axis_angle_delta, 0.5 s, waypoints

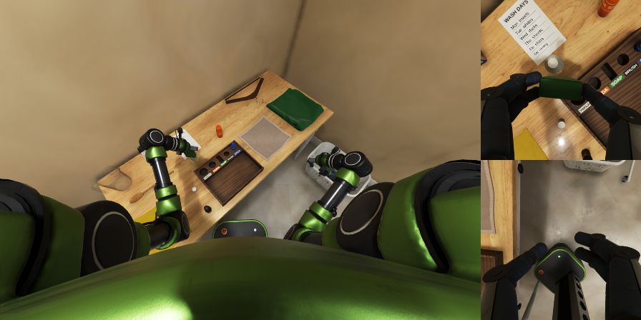R 391 -401 231, 16 -13 -98, -61 -79 0, 36, tips 0 -27 145, 12 26 146, -12 26 146. L 534 261 225, 38 1 -93, -10 -99 -5, 49, tips 0 33 145, 12 -33 146, -12 -33 146. Base. Camera 95 -3 970, 44 -2 -90, -4 -100 0

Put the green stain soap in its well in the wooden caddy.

right position: 0.0 0.0 0.0; gripper: 3.6; thumb: 0.0 -0.1 0.0; index: 0.0 0.0 0.0; middle: 0.0 0.1 0.0
left position: 2.0 -12.5 -3.5; rotation: 0.00 0.01 -1.00 29.3; gripper: 3.4; thumb: 0.0 -1.4 -0.3; index: 0.0 1.1 -0.2; middle: 0.0 1.3 -0.2
base: 0.0 0.0 0.0
